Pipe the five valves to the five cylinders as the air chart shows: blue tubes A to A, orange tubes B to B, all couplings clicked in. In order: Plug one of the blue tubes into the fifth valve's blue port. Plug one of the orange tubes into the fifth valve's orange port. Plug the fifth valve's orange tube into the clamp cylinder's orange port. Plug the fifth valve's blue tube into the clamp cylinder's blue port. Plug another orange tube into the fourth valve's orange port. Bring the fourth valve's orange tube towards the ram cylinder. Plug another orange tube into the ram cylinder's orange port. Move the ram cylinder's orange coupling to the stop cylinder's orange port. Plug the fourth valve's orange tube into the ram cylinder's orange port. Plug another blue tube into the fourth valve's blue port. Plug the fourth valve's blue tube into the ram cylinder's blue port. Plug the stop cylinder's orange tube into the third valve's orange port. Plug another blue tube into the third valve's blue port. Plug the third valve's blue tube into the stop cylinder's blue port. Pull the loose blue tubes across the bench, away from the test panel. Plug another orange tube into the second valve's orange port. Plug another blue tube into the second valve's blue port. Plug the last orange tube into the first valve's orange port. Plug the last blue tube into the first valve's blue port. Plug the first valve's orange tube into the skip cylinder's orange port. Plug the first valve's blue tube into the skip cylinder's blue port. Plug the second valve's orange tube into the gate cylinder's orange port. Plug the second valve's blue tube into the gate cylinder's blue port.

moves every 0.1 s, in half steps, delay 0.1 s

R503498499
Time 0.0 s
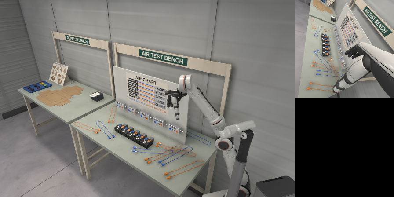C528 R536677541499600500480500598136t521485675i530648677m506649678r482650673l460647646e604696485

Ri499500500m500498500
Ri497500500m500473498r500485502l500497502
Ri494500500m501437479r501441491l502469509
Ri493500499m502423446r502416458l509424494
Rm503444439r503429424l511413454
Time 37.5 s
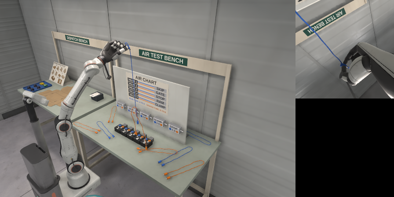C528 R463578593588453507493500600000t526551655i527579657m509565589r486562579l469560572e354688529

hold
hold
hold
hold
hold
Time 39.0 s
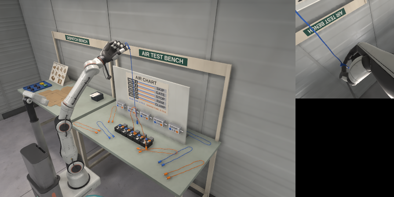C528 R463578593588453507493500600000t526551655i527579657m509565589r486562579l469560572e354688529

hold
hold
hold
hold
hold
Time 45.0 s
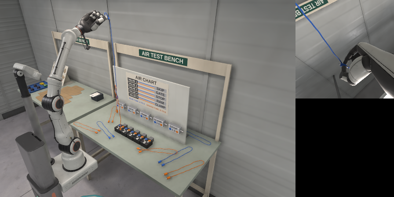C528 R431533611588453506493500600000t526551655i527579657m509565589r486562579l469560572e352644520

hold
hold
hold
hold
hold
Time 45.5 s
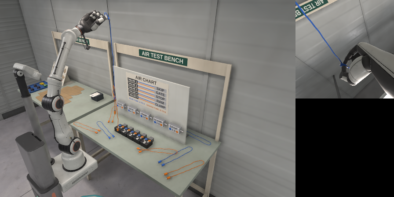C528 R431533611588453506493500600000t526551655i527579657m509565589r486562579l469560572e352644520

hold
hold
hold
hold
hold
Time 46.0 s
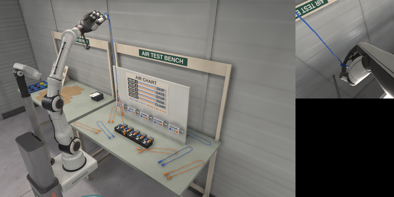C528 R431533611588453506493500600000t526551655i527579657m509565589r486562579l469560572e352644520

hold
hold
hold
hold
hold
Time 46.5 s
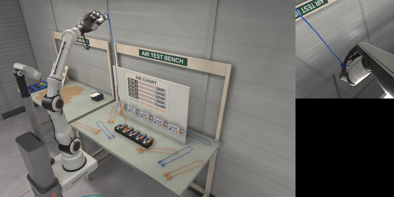C528 R431533611588453506493500600000t526551655i527579657m509565589r486562579l469560572e352644520

hold
hold
hold
hold
hold
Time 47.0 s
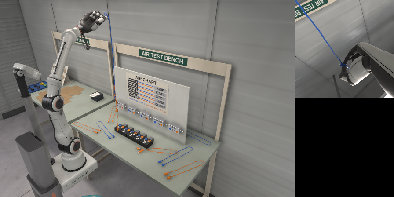C528 R431533611588453506493500600000t526551655i527579657m509565589r486562579l469560572e352644520

hold
hold
hold
hold
hold
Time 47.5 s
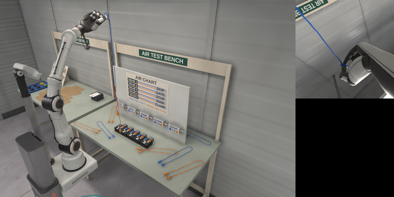C528 R431533611588453506493500600000t526551655i527579657m509565589r486562579l469560572e352644520

hold
hold
hold
hold
hold
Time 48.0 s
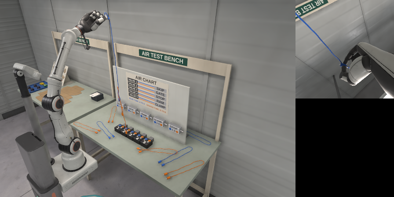C528 R431533611588453506493500600000t526551655i527579657m509565589r486562579l469560572e352644520

hold
hold
hold
hold
hold
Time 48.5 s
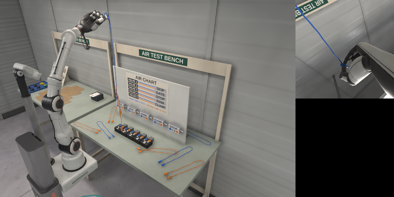C528 R431533611588453506493500600000t526551655i527579657m509565589r486562579l469560572e352644520

hold
hold
hold
hold
hold
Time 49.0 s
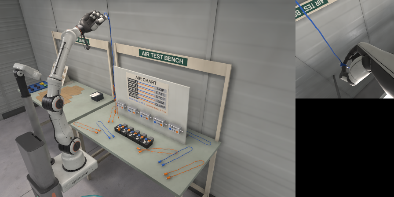C528 R431533611588453506493500600000t526551655i527579657m509565589r486562579l469560572e352644520

hold
hold
hold
hold
hold
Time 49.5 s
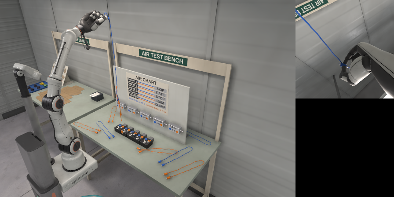C528 R431533611588453506493500600000t526551655i527579657m509565589r486562579l469560572e352644520

hold
hold
hold
hold
hold
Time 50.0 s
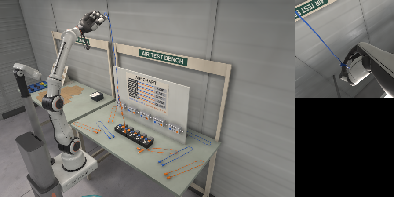C528 R431533611588453506493500600000t526551655i527579657m509565589r486562579l469560572e352644520

hold
hold
hold
hold
hold
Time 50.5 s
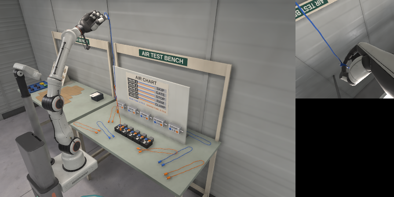C528 R431533611588453506493500600000t526551655i527579657m509565589r486562579l469560572e352644520

hold
hold
hold
hold
hold
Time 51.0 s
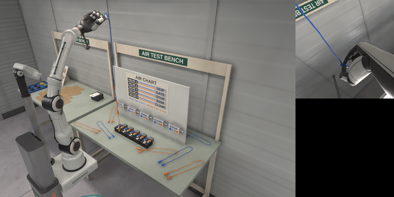C528 R431533611588453506493500600000t526551655i527579657m509565589r486562579l469560572e352644520

hold
hold
hold
hold
hold
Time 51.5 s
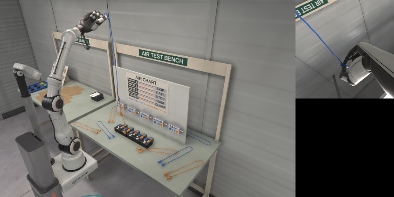C528 R431533611588453506493500600000t526551655i527579657m509565589r486562579l469560572e352644520

hold
hold
hold
hold
hold
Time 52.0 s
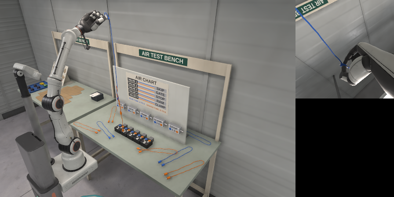C528 R431533611588453506493500600000t526551655i527579657m509565589r486562579l469560572e352644520

hold
hold
hold
hold
hold
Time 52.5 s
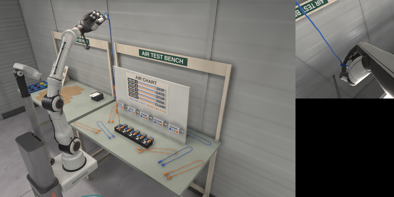C528 R431533611588453506493500600000t526551655i527579657m509565589r486562579l469560572e352644520

hold
hold
hold
hold
hold
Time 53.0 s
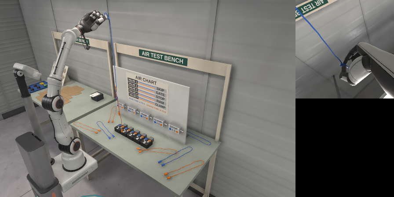C528 R431533611588453506493500600000t526551655i527579657m509565589r486562579l469560572e352644520

hold
hold
hold
hold
hold
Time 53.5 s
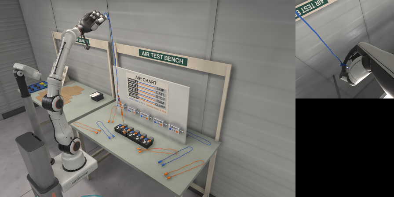C528 R431533611588453506493500600000t526551655i527579657m509565589r486562579l469560572e352644520

hold
hold
hold
hold
hold
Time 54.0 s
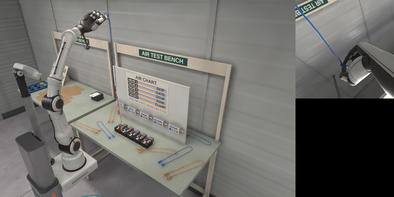C528 R431533611588453506493500600000t526551655i527579657m509565589r486562579l469560572e352644520

hold
hold
hold
hold
hold
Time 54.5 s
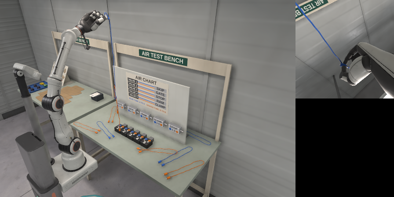C528 R431533611588453506493500600000t526551655i527579657m509565589r486562579l469560572e352644520

hold
hold
hold
hold
hold
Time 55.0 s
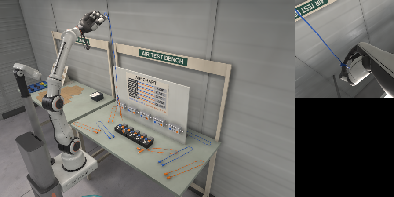C528 R431533611588453506493500600000t526551655i527579657m509565589r486562579l469560572e352644520

hold
hold
hold
hold
hold
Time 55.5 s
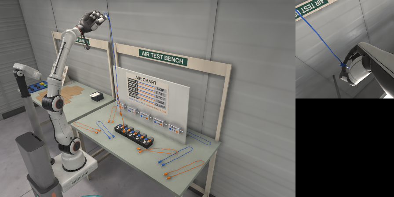C528 R431533611588453506493500600000t526551655i527579657m509565589r486562579l469560572e352644520

hold
hold
hold
hold
hold
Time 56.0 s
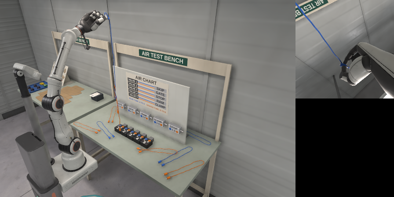C528 R431533611588453506493500600000t526551655i527579657m509565589r486562579l469560572e352644520

hold
hold
hold
hold
hold
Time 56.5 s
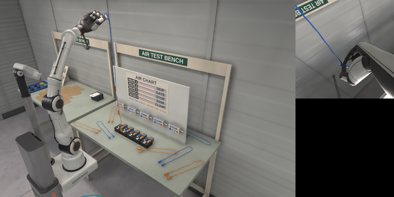C528 R431533611588453506493500600000t526551655i527579657m509565589r486562579l469560572e352644520

hold
hold
hold
hold
hold
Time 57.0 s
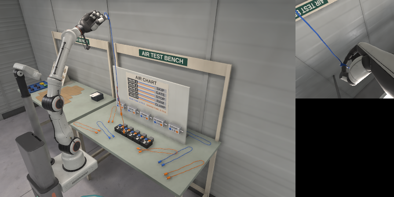C528 R431533611588453506493500600000t526551655i527579657m509565589r486562579l469560572e352644520

hold
hold
hold
hold
hold
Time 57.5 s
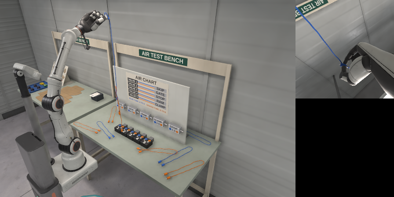C528 R431533611588453506493500600000t526551655i527579657m509565589r486562579l469560572e352644520

hold
hold
hold
hold
hold
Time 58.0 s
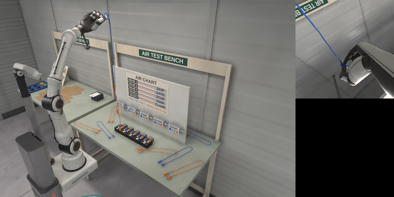C528 R431533611588453506493500600000t526551655i527579657m509565589r486562579l469560572e352644520

hold
hold
hold
hold
hold
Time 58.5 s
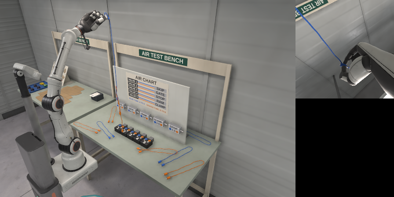C528 R431533611588453506493500600000t526551655i527579657m509565589r486562579l469560572e352644520

hold
hold
hold
B499495500
B498487500
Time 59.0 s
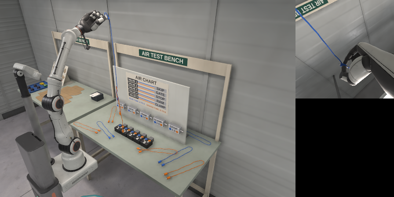C528 R431533611588453506493500600000t526551655i527579657m509565589r486562579l469560572e352644520

B497478500
B496469500
B495461500
B494455499
B493448499
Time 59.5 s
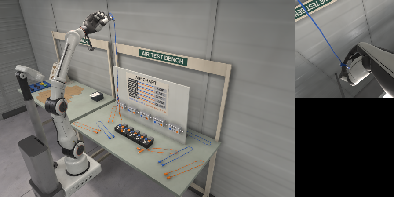C528 R442533599588453506493500600000t526551655i527579657m509565589r486562579l469560572e360644510

B492442500
B491437500
B491435499
R498500501 B490431499
B490431500
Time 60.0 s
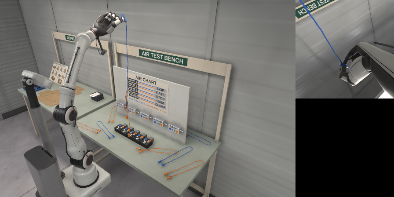C528 R464533574588453506493499600000t526551655i527579657m509565589r486562579l469560572e382644486

B490430500
B491430499
B491433499
B491436500
B492443500
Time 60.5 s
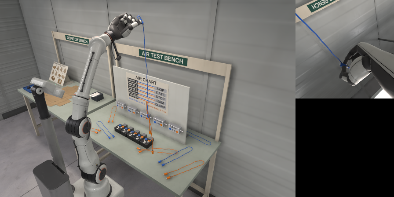C528 R490533545588453506493500600000t526551655i527579657m509565589r486562579l469560572e407644458

B493448499
B494453499
B494460500
B495468500
B497476500
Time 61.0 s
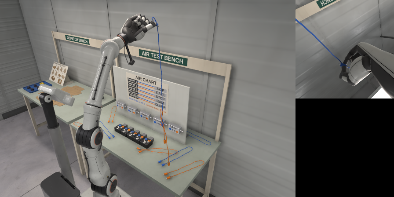C528 R507533526588453506493500600000t526551655i527579657m509565589r486562579l469560572e425644437

B498485500
hold
hold
hold
hold
